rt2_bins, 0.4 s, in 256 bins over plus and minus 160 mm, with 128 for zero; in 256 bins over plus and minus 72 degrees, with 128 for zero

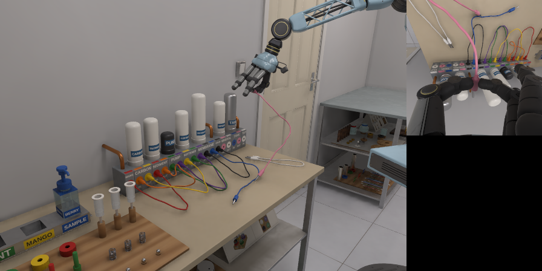R 531 560 1152, 11 35 -93, -49 83 26, 7, tips 0 -14 157, 30 95 176, 0 17 159, -30 102 174. Base. Camera -698 1157 1415, 91 -27 -33, -29 -96 0

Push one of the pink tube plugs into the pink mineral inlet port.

0 146 139 35 147 143 133 255 128 128 128 128 128 128 128 128 128 128 128 128 128 128 128
